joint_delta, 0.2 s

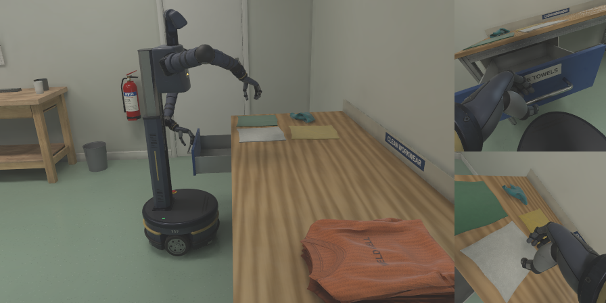R joints 110 49 -119 120 63 -48 60, 514 -142 1033, 0 0 -100, 91 40 0, 38, tips 15 20 124, 21 73 125, 4 73 126, -13 74 122, -28 75 109. L joints -27 37 -78 98 -93 -58 140, 80 58 694, 25 -44 -86, -96 -3 -27, 30, tips 15 -25 124, 21 -69 125, 4 -72 125, -13 -69 121, -28 -71 109. Torso joints 749. Base. Camera 479 -2319 1490, -5 94 -34, 100 4 -4

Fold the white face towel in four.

R500500500500500500499501t500500500i500500500m500500500r500500500l500500500 L464543511606534489408506t500504500i500496500m499499500r500496500l500496500 B500500500
